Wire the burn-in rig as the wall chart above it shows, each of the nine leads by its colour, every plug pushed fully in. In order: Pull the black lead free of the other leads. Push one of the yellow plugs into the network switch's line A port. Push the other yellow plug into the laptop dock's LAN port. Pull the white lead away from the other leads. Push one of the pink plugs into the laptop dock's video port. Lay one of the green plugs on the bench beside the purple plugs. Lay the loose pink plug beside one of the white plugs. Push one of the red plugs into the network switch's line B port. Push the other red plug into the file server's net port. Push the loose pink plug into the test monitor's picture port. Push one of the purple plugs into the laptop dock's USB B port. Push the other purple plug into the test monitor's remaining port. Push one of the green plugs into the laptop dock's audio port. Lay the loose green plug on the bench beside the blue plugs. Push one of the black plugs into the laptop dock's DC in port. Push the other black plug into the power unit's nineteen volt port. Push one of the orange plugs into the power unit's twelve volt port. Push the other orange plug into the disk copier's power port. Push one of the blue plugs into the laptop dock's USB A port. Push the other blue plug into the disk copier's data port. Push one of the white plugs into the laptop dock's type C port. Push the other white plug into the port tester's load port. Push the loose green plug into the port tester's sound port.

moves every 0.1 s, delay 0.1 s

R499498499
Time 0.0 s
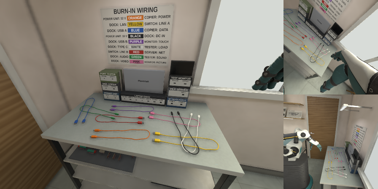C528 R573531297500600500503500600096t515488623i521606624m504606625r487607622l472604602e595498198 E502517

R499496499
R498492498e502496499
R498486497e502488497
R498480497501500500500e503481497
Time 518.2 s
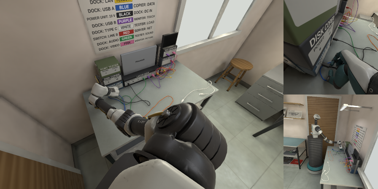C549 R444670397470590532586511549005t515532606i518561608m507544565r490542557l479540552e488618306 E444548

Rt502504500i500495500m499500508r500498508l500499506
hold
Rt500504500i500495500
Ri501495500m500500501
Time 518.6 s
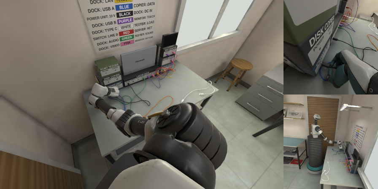C549 R444670396470590532586511549000t517536606i518558608m506544574r490540566l478539559e488618306 E444548

Ri501495499
Rt501502500i501494499
Rt501501499i501496498
Rt501510494i502488492m500500498r500501498l501501498
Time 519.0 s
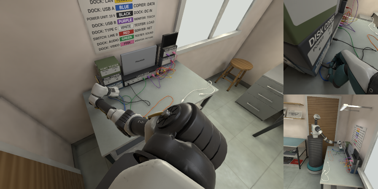C549 R444670396470590532586511549000t517537606i519554609m506543574r490540566l478539559e488618306 E444548

Rt503518488i504482486m500500497r500500497
Rt503520487i504480485m500500497r500500497l501501497
Rt503519488i504481486m500500497r500500497
Rm500500497r500500497l500500498
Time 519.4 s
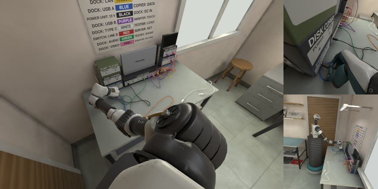C549 R445670396470590532586511549000t517538605i519552607m506544571r490540563l479540557e488618306 E444548

Rm500500497r500500497l500500498
Rt503519488m500500497r500500497l500500498
Rm500500497l500501498
Rm500500497r500501497l500501498
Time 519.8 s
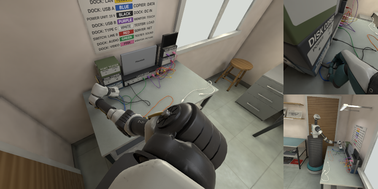C549 R444670396470590532586511549000t517539605i519552607m506544567r490540559l479540554e488618306 E444548

hold
R500497500m500501498l500501498
R499497502m500501498r500501499
R498497504
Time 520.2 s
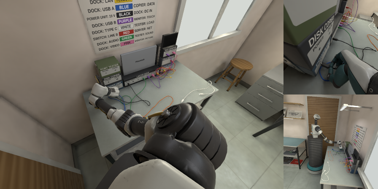C549 R444670396470590532586511549000t517539605i519552607m506544564r490541557l478541552e488618306 E444548

R496496506500500500500
R495495507r499501499
R494495509
R494496509
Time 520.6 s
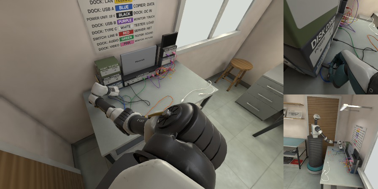C549 R444670398471590532587511549000t517539605i519552608m506545563r490542556l478542551e486617308 E444548

hold
hold
R497497502500500500500r500501500
R499497498t503513493i503487491m500500502r500500502l500499501
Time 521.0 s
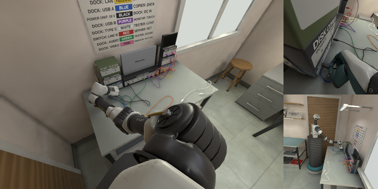C549 R444670399471590532587511548000t517539605i519552607m506545563r490542556l478542551e485616309 E444548

R499498497t501502499i500500497m500500504r500498506l501499503
R499498497t501494501i499509500m500498508l501497506
R499497497t501492502i499510500m500499509r500499507l501498507
R501495497t501492502i499509501m500500506
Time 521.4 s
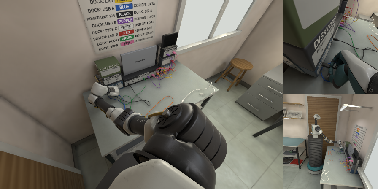C549 R444670397471590532587511548000t518536605i518558607m506543569r490541562l479539556e486617307 E444548

R502492497t500497501i500504501m500500502r500499503
R503488497i499500500m500500501r500500501
R504483495i500499500m500500501r500500501
R506480492500499499500t500498500i500501500
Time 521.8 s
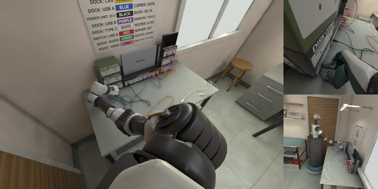C549 R445667397471590532587511548007t518531607i518563608m506543573r490540566l479539559e487617307 E444548

R508480487500494500500i500501500
R511481482500487500500
R515485477500479500500
R515486475501474501500
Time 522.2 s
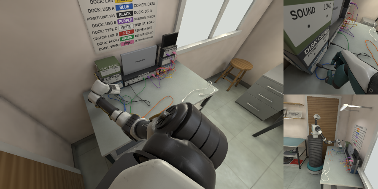C549 R448659391467590528580511559010t518529607i518564608m506543574r490540566l479539559e495623303 E444548

R514490476502471502500
R511493480502470502500
R508497485501468501500
R506499488501468502500
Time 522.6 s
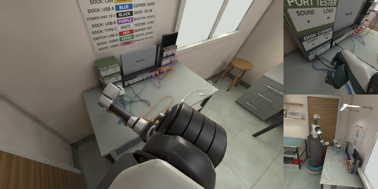C549 R453656381457589513547510587010t518529607i518564608m506543574r490540566l479539559e515631298 E444548

R505501489502469502500
R505502490502469502500
R504502491502469502500
R504502491502469503500
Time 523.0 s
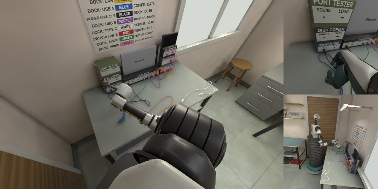C549 R455657376453588494503508600010t518529607i518564608m506543574r490540566l479539559e535629301 E444548

R504502491503469503500
R504502492503471503500
R503502494503475503500
R503501495502480502500
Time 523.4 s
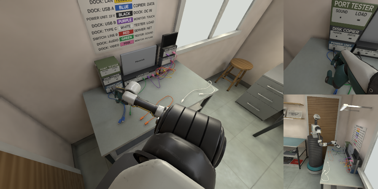C549 R457659372456587478460503592010t518529607i518564608m506543574r490540566l479539559e550620309 E444548

R502500496502486502500
R501500497501491501500
R500500498500495501500
R500498500
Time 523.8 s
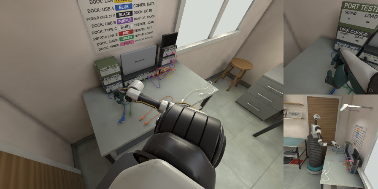C549 R457659370459587472443500582010t518529607i518564608m506543574r490540566l479539559e555615313 E444548

R500499500500500500500
hold
B500500499
B498494489
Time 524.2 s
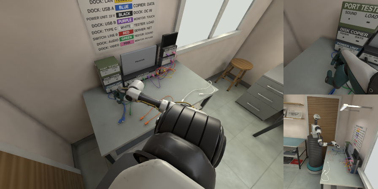C549 R458659370459587471443500582010t518529607i518564608m506543574r490540566l479539559e555615313 E444548

B494485473
B491478458
B490475453
R502498499 B491477458
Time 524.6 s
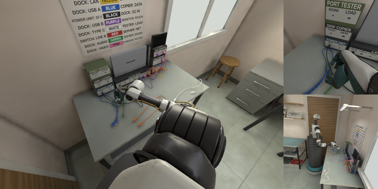C549 R459660371459587471443500582010t518529607i518564608m506543574r490540566l479539559e553614314 E444548

B495486474
hold
hold
hold
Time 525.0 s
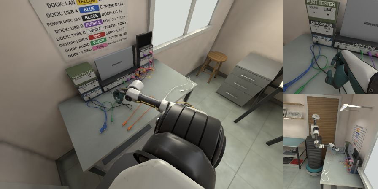C549 R456659369459586471443500582010t518529607i518564608m506543574r490540566l479539559e553615312 E444548

hold
hold
hold
hold
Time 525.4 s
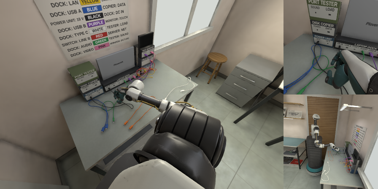C549 R458659370459587471443500582010t518529607i518564608m506543574r490540566l479539559e555615314 E444548

hold
hold
hold
R503499495500497500500
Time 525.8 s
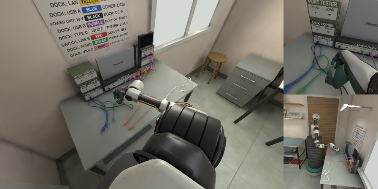C549 R458659370459587471443500582010t518529607i518564608m506543574r490540566l479539559e555615313 E444548

R508499489500494500500
R514498482499490500500
R519498475499486499500
R524499468499483499500
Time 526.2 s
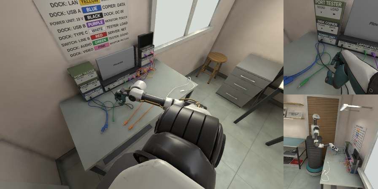C549 R462659365463587467434501575010t518529607i518564608m506543574r490540566l479539559e560610315 E444548

R527501463499480499500
R527505462499480499500
R525510464500482499500
R519515469500486500500
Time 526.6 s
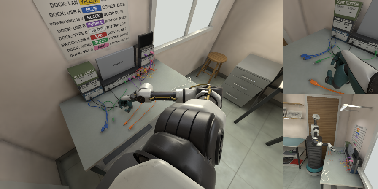C549 R474661349475587457416502555010t518529607i518564608m506543574r490540566l479539559e572591322 E444548

R512516476500490501500
R506514484500493502500
R501510489501495501500
R499505494
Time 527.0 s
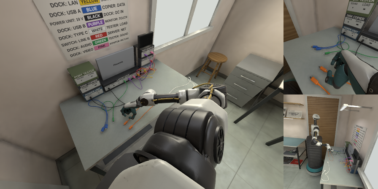C549 R479667341479587455410501544010t518529607i518564608m506543574r490540566l479539559e575589321 E444548

R499501498500499500500
hold
hold
hold
